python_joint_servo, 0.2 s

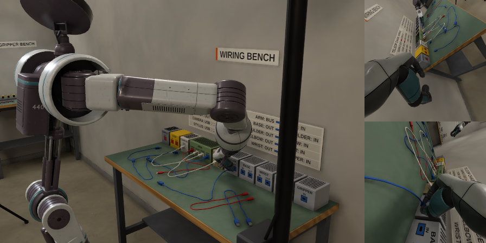R joints 96 43 -125 91 -24 2 58, 756 -157 55, 62 2 -79, 0 100 3, 2, tips 22 43 153, 24 74 155, 9 56 80. L joints 108 73 -124 56 -27 62 57, 654 752 207, 37 10 -92, -27 96 -1, 15, tips 25 -34 133, 26 -83 135, 8 -54 93. Torso joints 557. Base. Camera -370 -1276 739, 58 77 -27, 80 -60 -2
right.servo_j([1.682, 0.756, -2.182, 1.581, -0.419, 0.034, 1.011])
right.gripper.move(0.002)
right.move_thumb(0.022, 0.043, 0.153)
right.move_index(0.024, 0.074, 0.155)
right.move_middle(0.009, 0.056, 0.080)
left.servo_j([1.887, 1.280, -2.156, 0.970, -0.471, 1.077, 1.001])
left.gripper.move(0.015)
left.move_thumb(0.025, -0.034, 0.133)
left.move_index(0.026, -0.083, 0.135)
left.move_middle(0.008, -0.054, 0.093)
torso.move(0.557)
base.move(0.000, 0.000, 0.000)

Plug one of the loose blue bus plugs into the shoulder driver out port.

right.servo_j([1.678, 0.755, -2.177, 1.577, -0.419, 0.035, 1.010])
right.gripper.move(0.000)
right.move_thumb(0.023, 0.055, 0.150)
right.move_index(0.025, 0.063, 0.151)
right.move_middle(0.009, 0.056, 0.079)
left.servo_j([1.886, 1.279, -2.156, 0.969, -0.471, 1.077, 1.001])
left.move_thumb(0.025, -0.033, 0.134)
left.move_middle(0.009, -0.054, 0.092)
